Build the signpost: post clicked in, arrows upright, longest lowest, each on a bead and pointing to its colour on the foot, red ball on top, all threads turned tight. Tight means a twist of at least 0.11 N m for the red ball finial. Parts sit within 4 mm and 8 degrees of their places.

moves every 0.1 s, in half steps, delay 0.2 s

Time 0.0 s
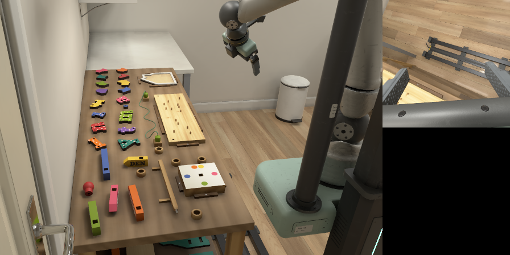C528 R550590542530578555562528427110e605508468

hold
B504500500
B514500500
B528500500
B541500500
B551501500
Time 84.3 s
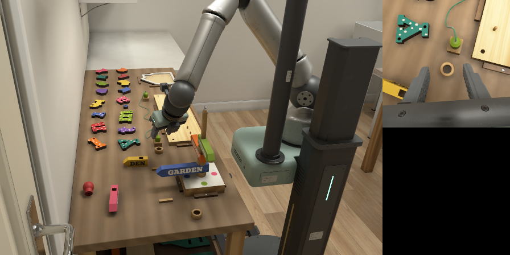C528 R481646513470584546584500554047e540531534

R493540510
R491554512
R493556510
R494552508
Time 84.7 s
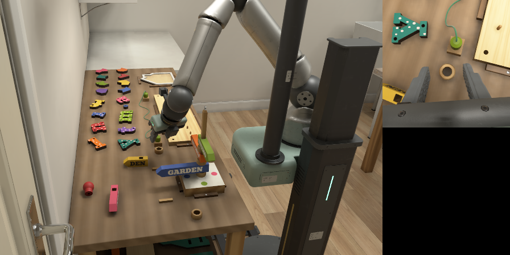C528 R480653515471584546584500554047e535536535

R496540506
R496528504
R496518504
R498508502
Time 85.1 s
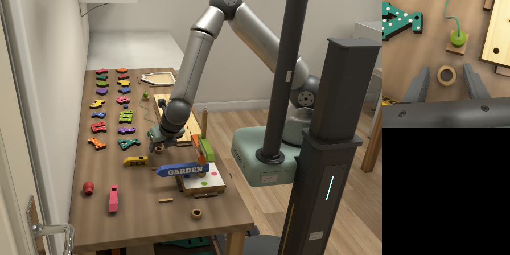C528 R479663517471584546584500554047e529542535

R500502500
R500500500500500500460
R500500500500500500460
R502500500500500500470
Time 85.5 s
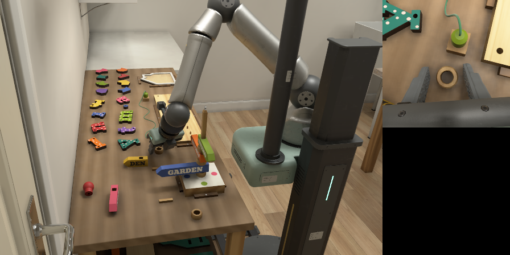C528 R479664517470584546584500554029e528543535

hold
R500496500
R500476498
R502452496e528472505
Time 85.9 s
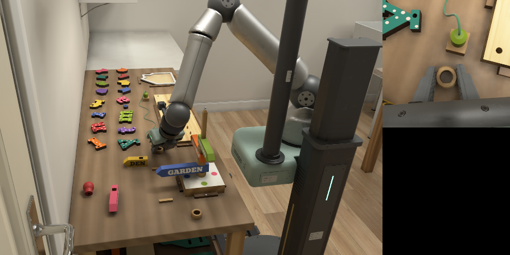C528 R479663517470584546584500554029e528542535

R506428494500504500500
R509412490500508498500
R517402481500518498500
R521402479500528500500
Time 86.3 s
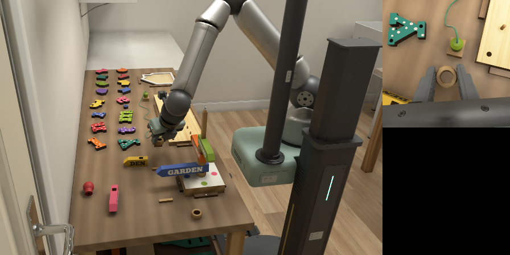C528 R480649516472584546586500552029e537533535

R525404473500532500500
R528406469502534500500
R534410462502536500500
R538414458500536498500
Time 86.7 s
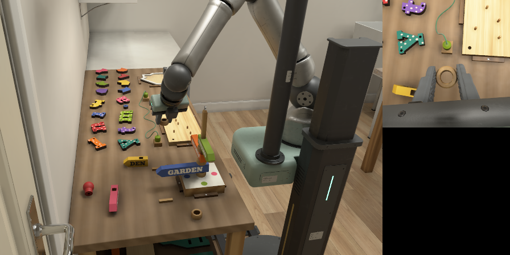C528 R486627510483584552595500531029e548524529

R542418454500534498500
R546422450500534500500
R549426445500534500500
R553434441502534498500
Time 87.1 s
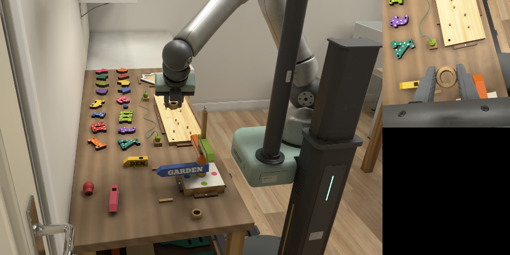C528 R495608499497584554600500504029e556519523

R557444435502534498500
R559454433500532500500
R555468437500526500500
R547484446500518500500e495502486
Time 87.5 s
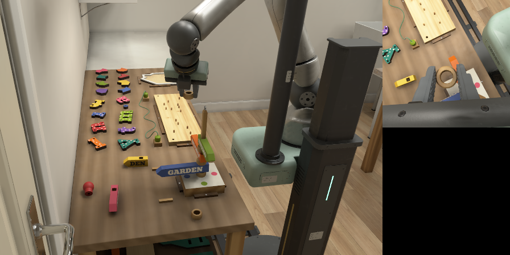C528 R508595485511584553598500479029e559517517

R534502460
R523514475
R511512487500502498500
hold
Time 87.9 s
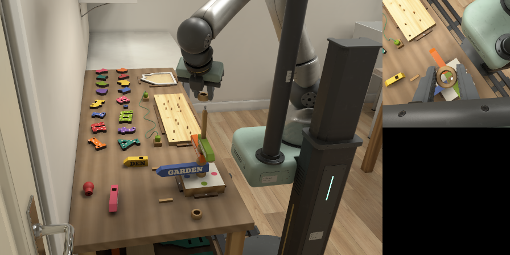C528 R516595476515584552596500471029e558517514

hold
hold
R500514500
R500528502498498502500
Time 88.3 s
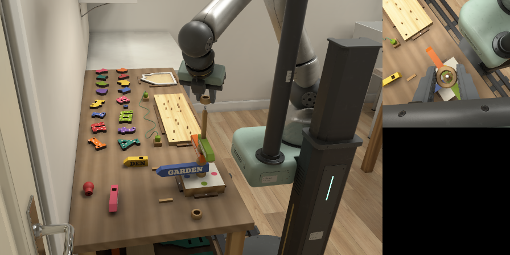C528 R516595476517584552595500470029e558518514

R500534502
R500536502
R500542500
R500548500
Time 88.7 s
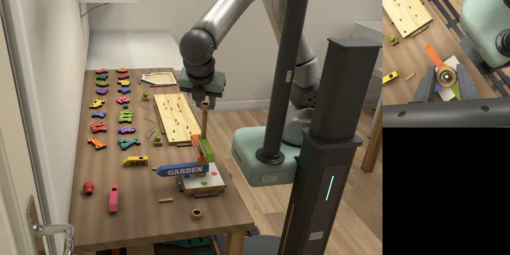C528 R516602476515584552596500471029e556519514

R500558500
R500564500
R500558500
R500548500500500500500
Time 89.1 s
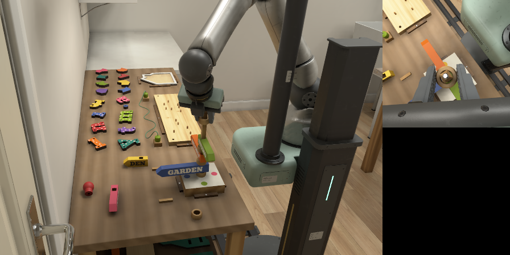C528 R516615476516584552596500471029e549522513

R500536500
R500524498
hold
R500502500
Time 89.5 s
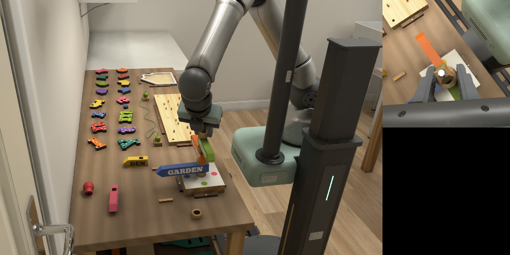C528 R516623476516584552596500471029e545525512

hold
hold
R500500500500500500517
hold
hold
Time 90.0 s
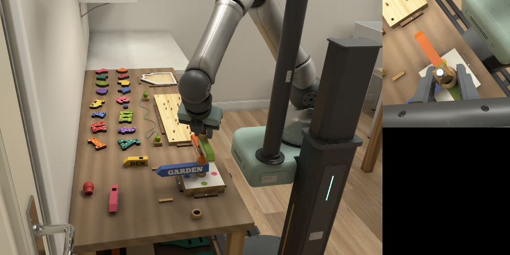C528 R516623476516584552596500471045e545525512

hold
R496490494
R489470483
R470456469498500500500
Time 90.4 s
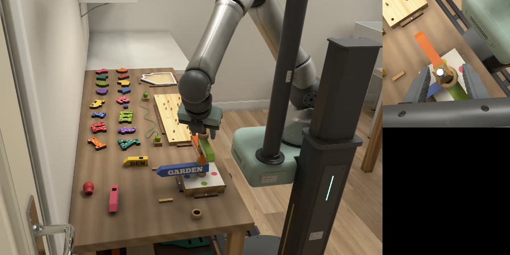C528 R516623476516584552596500471046e545525512

R444454461494496502500
R424468462486492505500
R418490468476488507500
R417510476468486508492
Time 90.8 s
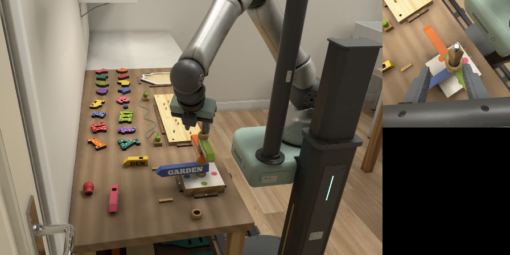C528 R507614469514586549596500473046e542527510

R419522482466484508500
R421528486466482506500
R421532488466484506500e466530540
R423538488466484506500e462536542
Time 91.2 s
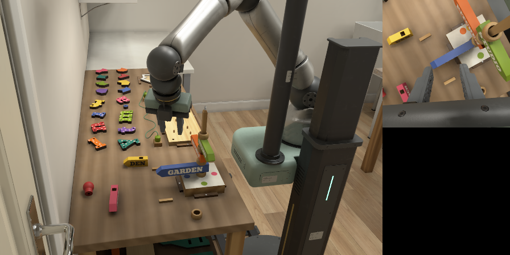C528 R489616464505596529599500484038e537531516

R425540488466484504500e460542542
R429544489466484502500
R429548491466484502500
R433552491466484502500
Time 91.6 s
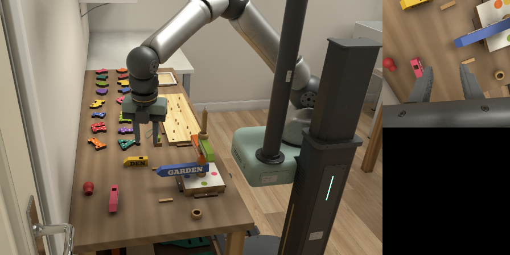C528 R472624461501600504600500496038e527541525

R439556491466484500500
R447558491470486497500
R456560492476488499500
R470556493484492499500
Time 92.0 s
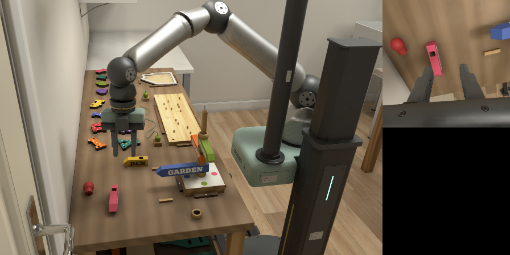C528 R458636459502598480600500508038e518557533

R484546495492496500500
R494530496
R498512498498500500500
R500504500
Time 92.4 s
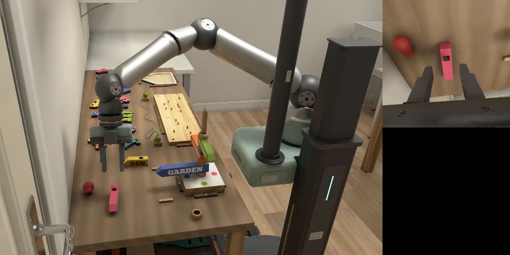C528 R452647457504595470599500514038e513566534

hold
hold
hold
R502516494
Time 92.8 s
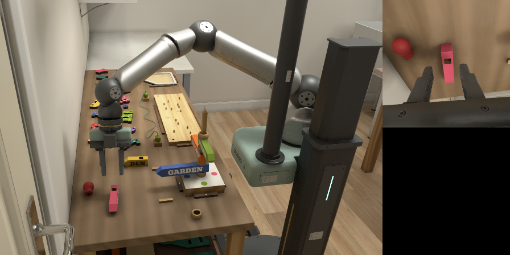C528 R452648457504595469599500514038e513566535

R503534486
R505548482500502500500
R505550482e487526489
R503544486e490524491
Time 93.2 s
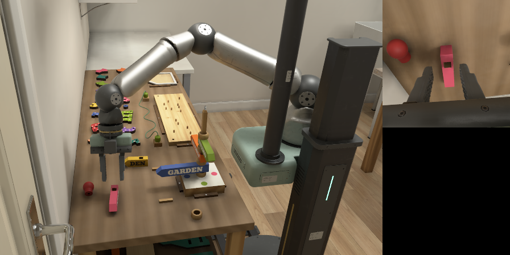C528 R453655455504595469599500513038e512569533

R502536490e492520492
R502524494e494514494
R502516496e496508496
R502508498e498504498
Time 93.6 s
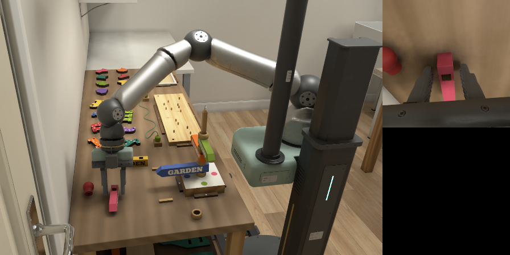C528 R453663453504595469599500513038e510574531

Re500500498
hold
R500500500502500500462
hold
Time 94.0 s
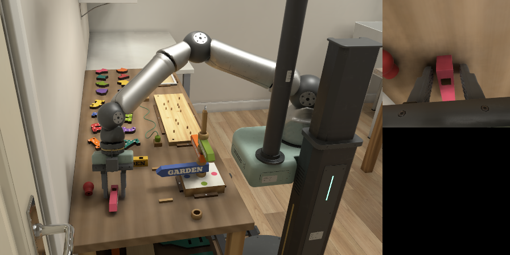C528 R454664452504595469599500513038e510574531

hold
hold
R500486500
R500462500
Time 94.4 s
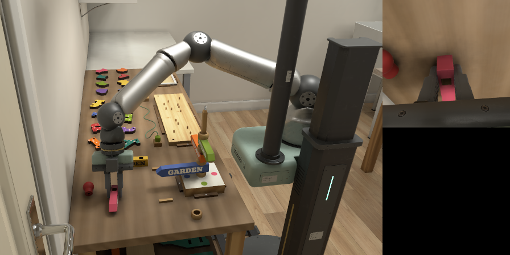C528 R454664452504595470599500513019e510574530

R500436502500498500500
R500414502498494500500e514466509
R504406500500484500500e516468509
R508410502500474500500
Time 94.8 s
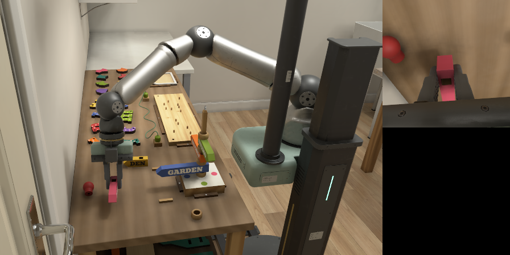C528 R454651452504595470599500515019e512568531

R510420502500466500500
R510428504500464500500
R514432503500464498500
R518434505500462498500
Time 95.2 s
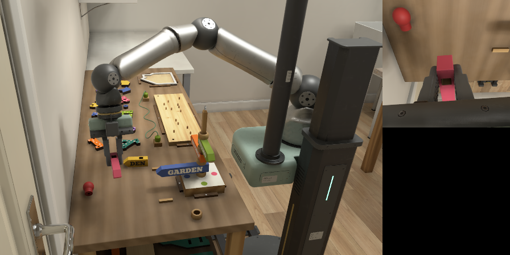C528 R456633453511595472593500538019e514563531

R522438507500462500500
R526440509500464500500
R531440513500464500500
R535444512500464498500e510484505
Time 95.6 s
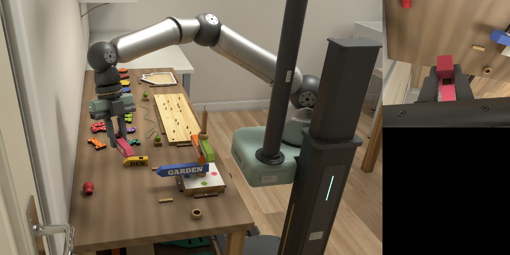C528 R461618455519595476578500562019e516559530

R541448514500464498500e510484509
R545450516500464500500e513480511
R549454516500464500500
R551460518500464500500
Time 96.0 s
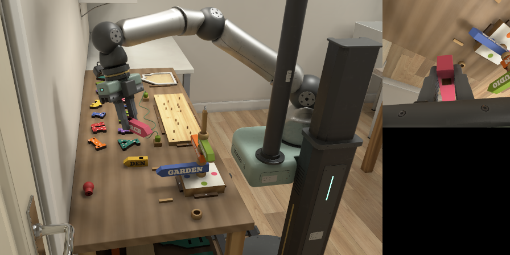C528 R470606458525595482558500582019e519555532

R555464517500462498500
R559468521500464498500
R559472521500464500500
R561476521500464500500
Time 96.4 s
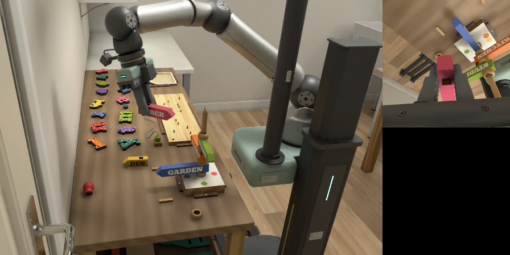C528 R482598462529595490533500595019e523549536

R561480521500464498500
R563484523500464498500e517490525
R563488523500464500500e517492527
R565490523500464500500e517490527
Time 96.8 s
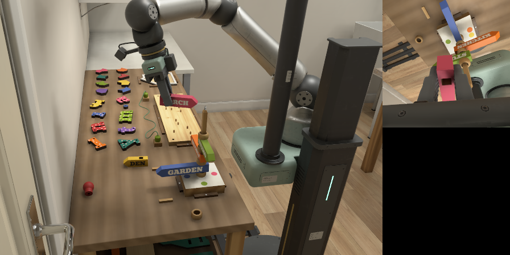C528 R497593467530595499502500600019e528545542

R567496523500468498500
R567502523500474498500
R559508519500484498500
R543516514500494500500
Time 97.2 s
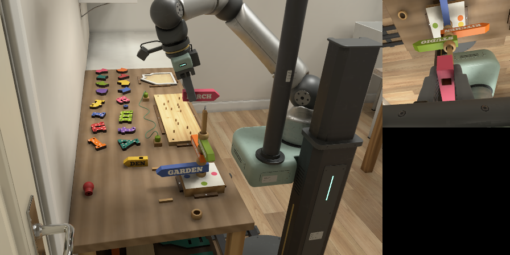C528 R512593472530595506479500598019e533543549

R524516509500498500500
hold
hold
hold
